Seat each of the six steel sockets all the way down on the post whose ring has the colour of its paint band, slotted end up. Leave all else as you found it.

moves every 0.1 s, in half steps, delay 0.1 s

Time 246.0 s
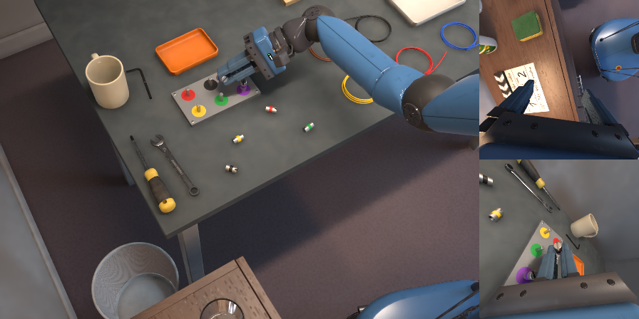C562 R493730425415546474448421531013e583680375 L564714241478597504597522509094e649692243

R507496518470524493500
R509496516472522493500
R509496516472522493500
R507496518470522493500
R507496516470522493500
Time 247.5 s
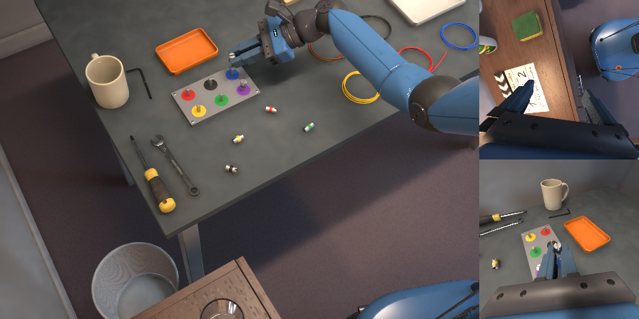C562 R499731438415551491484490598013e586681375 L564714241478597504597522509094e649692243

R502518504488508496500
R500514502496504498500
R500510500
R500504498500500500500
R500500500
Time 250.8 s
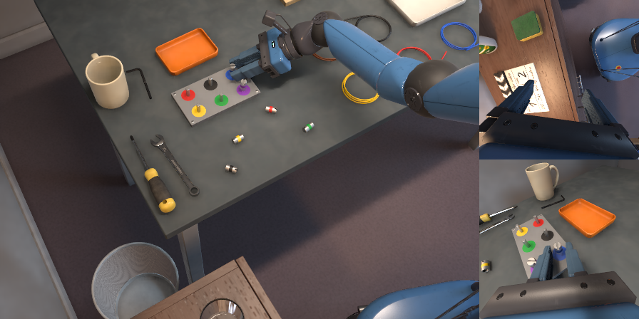C562 R499742439416553493491500600027e584676380 L564714241478597504597522509094e649692243

hold
hold
hold
R504490500
R506478500
R510466498502498498500
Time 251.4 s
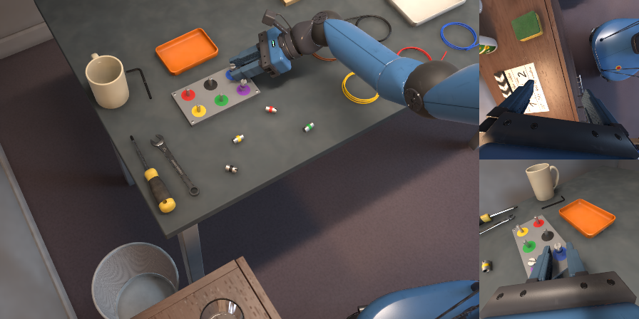C562 R500741439416553493491500600029e584677379 L564714241478597504597522509094e649692243

R512458494504498494500
R513456486513496486500
R509458480519492481500
R503468474523492477500
R499478470523494473500
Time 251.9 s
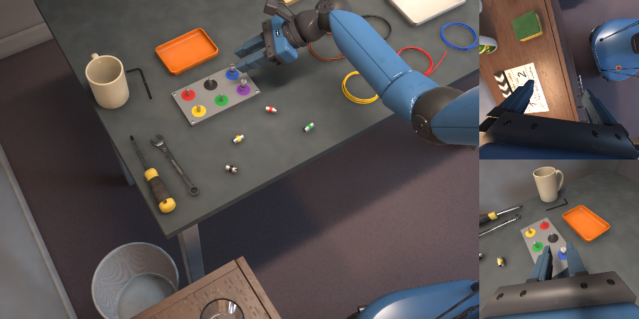C562 R503730437421562495488492599029e588684371 L564714241478597504597522509094e649692243

R497490464521494471500
R497496462521494469500
R497500462519494469500
R498502460517496469500
R498502458515496467500
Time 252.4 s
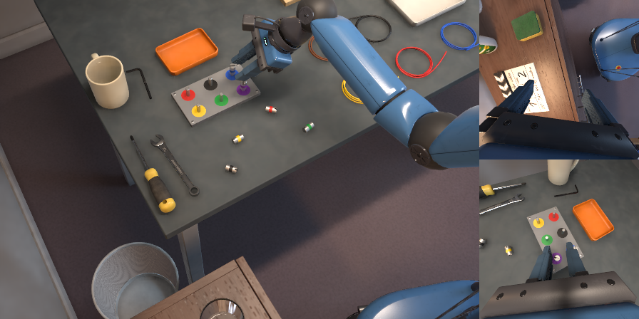C562 R502727427442581506477477595029e586688361 L564714241478597504597522509094e649692243

R500502456513496464500
R498500456511498464500
R498500456511498462500
R498502458509496462500
R498502458507496462500
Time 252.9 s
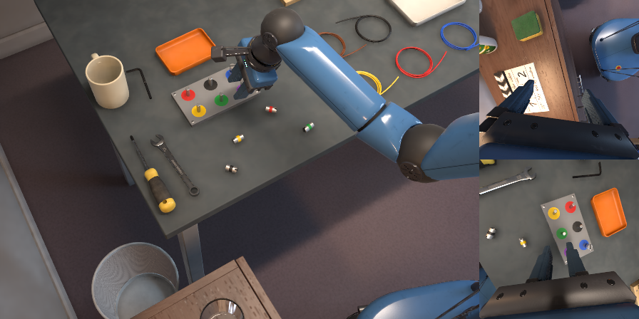C562 R502728415471594516466474591029e579688355 L564714241478597504597522509094e649692243

R500504458505496462500
R500506458503496464500
R500514460503496462500
R497518462503496462500
R499520464501494462500
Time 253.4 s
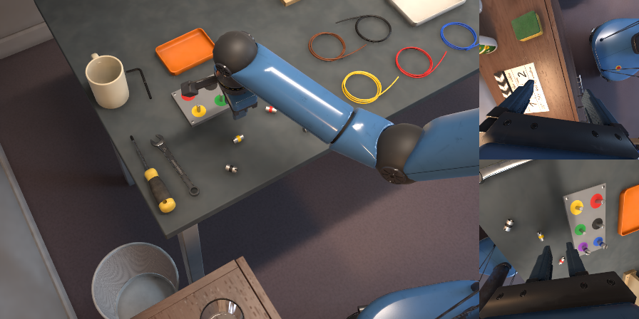C562 R501730404505598521455484588029e567683353 L564714241478597504597522509094e649692243

R499524468501494464500
R499526474501494468500
R499526480501496472500
R500524488501498482500
R500520494500498492500
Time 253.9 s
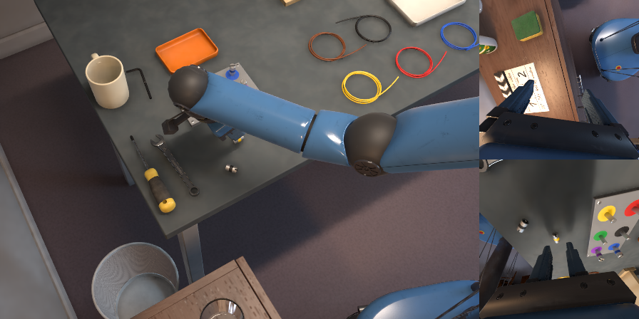C562 R501737396535591523448498585029e554673352 L564714241478597504597522509094e649692243

R502512496
R500504500
R500502500500500500500
hold
hold
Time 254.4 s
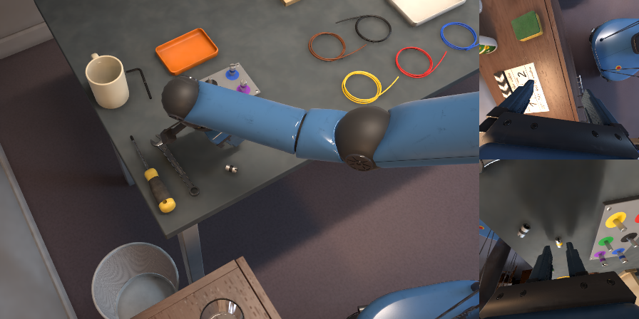C562 R501740395538589524447500585029e551670352 L564714241478597504597522509094e649692243

hold
R504502502
R506508502
R508514504
R508518506
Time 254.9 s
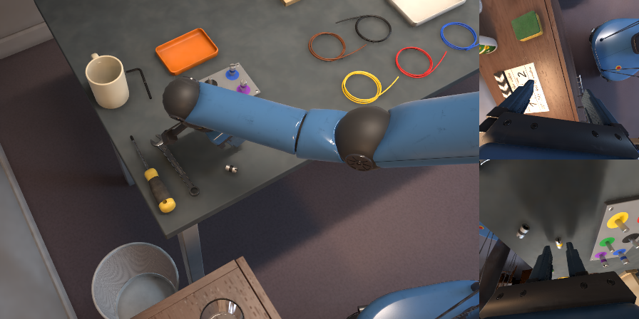C562 R502741395539589524447500585029e551670352 L564714241478597504597522509094e649692243

R508520506
R508518504
R508516504
R506510504
R502504502
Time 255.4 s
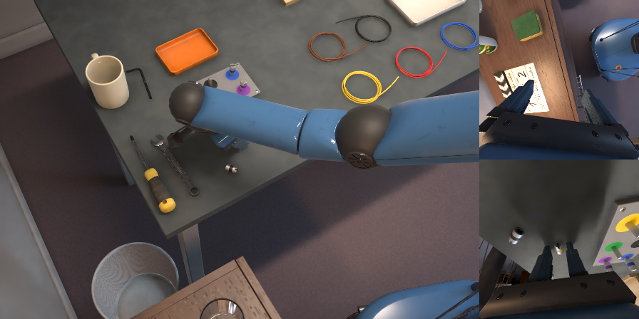C562 R504746397539589524447500585029e552671353 L564714241478597504597522509094e649692243

hold
hold
R500500500500500500471
hold
R500498500
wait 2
